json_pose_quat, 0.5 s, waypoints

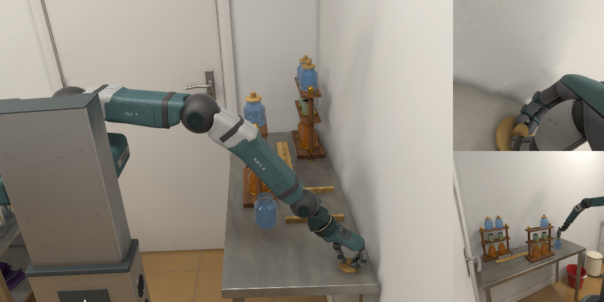R -30 -710 32, 17 -7 -98, -38 -92 1, 13, tips 15 31 124, 24 59 125, 6 58 125. Base. Camera -968 -463 847, 90 6 -43, 3 -100 -9
{"arm": {"position": [-0.030, -0.710, 0.032], "rotation": [0.020, 0.977, -0.195, 0.089], "gripper": 0.013, "thumb": [0.015, 0.031, 0.124], "index": [0.024, 0.059, 0.125], "middle": [0.006, 0.058, 0.125]}, "base": [0.000, 0.000, 0.000]}

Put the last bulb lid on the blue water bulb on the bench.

{"arm": {"position": [-0.027, -0.708, 0.041], "rotation": [0.020, 0.977, -0.194, 0.089], "gripper": 0.000, "thumb": [0.016, 0.040, 0.122], "index": [0.023, 0.055, 0.124], "middle": [0.006, 0.054, 0.123]}}
